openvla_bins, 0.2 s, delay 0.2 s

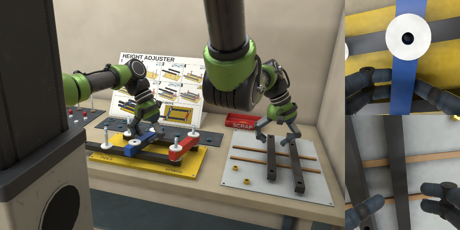R 332 94 946, -11 91 40, -95 -21 23, 43, tips 0 -31 130, 12 30 130, -12 29 130. L -93 90 973, -9 90 42, 84 29 -45, 21, tips 0 20 129, 12 -19 131, -12 -18 131. Base. Camera 496, 2 -93 -38

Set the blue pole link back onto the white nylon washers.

128 128 128 128 128 128 88 128 128 128 128 128 128 128 128 128 128 121 125 128 128 128 9 128 128 128 128 128 128 128 129 128 128 128 128
